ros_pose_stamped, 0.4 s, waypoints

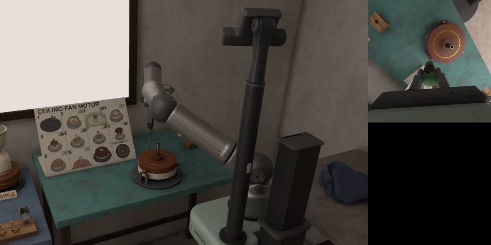R 611 148 1041, 0 1 -100, -84 54 0, 32. Camera -844 798 1748, 79 -45 -41, -47 -88 6
pose: {position: {x: 0.6109, y: 0.1482, z: 1.0414}, orientation: {x: -0.480, y: 0.877, z: 0.003, w: 0.003}}
gripper: {position: 0.0322}

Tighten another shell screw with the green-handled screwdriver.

pose: {position: {x: 0.6109, y: 0.1482, z: 1.0454}, orientation: {x: -0.560, y: 0.828, z: 0.000, w: 0.003}}
gripper: {position: 0.0000}
